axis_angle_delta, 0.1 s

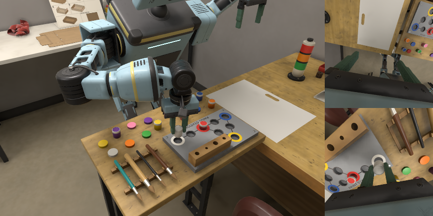R 517 -179 72, 0 -1 -100, -34 -94 1, 28. L 367 285 316, 0 0 -100, 0 -100 0, 110. Base. Camera 990 -563 610, -67 45 -59, 56 83 0

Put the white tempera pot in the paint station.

right position: 0.0 0.0 -0.5; gripper: 0.0
left position: 0.0 0.0 0.0
base: 0.0 0.0 0.0
